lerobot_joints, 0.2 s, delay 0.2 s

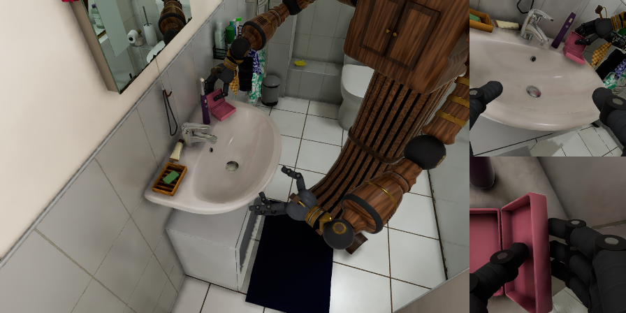R joints -20 56 108 29 -52 96, 488 -511 67, 55 -17 -82, 21 -92 33, 15, tips 0 -27 144, 23 7 147, 0 5 146, -23 5 146. L joints 25 4 56 88 -87 16, 597 45 110, 7 -99 -11, -90 -11 41, 85, tips 0 53 145, 23 -103 129, 0 -51 147, -23 -103 129. Torso joints 913. Camera 970 404 818, -36 -55 -75, -82 57 -3
{"right_j1.pos": -20.1, "right_j2.pos": 56.1, "right_j3.pos": 107.9, "right_j4.pos": 29.4, "right_j5.pos": -51.7, "right_j6.pos": 96.4, "right_grip.pos": 12, "right_thumb_x.pos": 0.0, "right_thumb_y.pos": -27.2, "right_thumb_z.pos": 144.4, "right_index_x.pos": 23.0, "right_index_y.pos": 6.7, "right_index_z.pos": 146.8, "right_middle_x.pos": 0.0, "right_middle_y.pos": 5.4, "right_middle_z.pos": 146.2, "right_ring_x.pos": -23.0, "right_ring_y.pos": 5.2, "right_ring_z.pos": 146.2, "left_j1.pos": 24.8, "left_j2.pos": 4.0, "left_j3.pos": 56.0, "left_j4.pos": 87.7, "left_j5.pos": -87.1, "left_j6.pos": 15.6, "left_grip.pos": 68, "left_thumb_x.pos": 0.0, "left_thumb_y.pos": 52.5, "left_thumb_z.pos": 144.9, "left_index_x.pos": 23.0, "left_index_y.pos": -102.7, "left_index_z.pos": 128.9, "left_middle_x.pos": 0.0, "left_middle_y.pos": -50.6, "left_middle_z.pos": 146.8, "left_ring_x.pos": -23.0, "left_ring_y.pos": -102.7, "left_ring_z.pos": 129.0, "t1.pos": 913.2}

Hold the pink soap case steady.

{"right_j1.pos": -20.2, "right_j2.pos": 56.1, "right_j3.pos": 107.9, "right_j4.pos": 29.4, "right_j5.pos": -51.7, "right_j6.pos": 96.3, "right_grip.pos": 0, "right_thumb_x.pos": 0.0, "right_thumb_y.pos": -9.4, "right_thumb_z.pos": 139.3, "right_index_x.pos": 23.0, "right_index_y.pos": -3.0, "right_index_z.pos": 142.1, "right_middle_x.pos": 0.0, "right_middle_y.pos": -3.5, "right_middle_z.pos": 142.1, "right_ring_x.pos": -23.0, "right_ring_y.pos": -3.0, "right_ring_z.pos": 142.4, "left_j1.pos": 24.8, "left_j2.pos": 4.0, "left_j3.pos": 56.0, "left_j4.pos": 87.7, "left_j5.pos": -87.1, "left_j6.pos": 15.6, "left_grip.pos": 68, "left_thumb_x.pos": 0.0, "left_thumb_y.pos": 52.8, "left_thumb_z.pos": 144.9, "left_index_x.pos": 23.0, "left_index_y.pos": -102.8, "left_index_z.pos": 129.2, "left_middle_x.pos": 0.0, "left_middle_y.pos": -50.7, "left_middle_z.pos": 146.7, "left_ring_x.pos": -23.0, "left_ring_y.pos": -102.8, "left_ring_z.pos": 129.2, "t1.pos": 913.2}
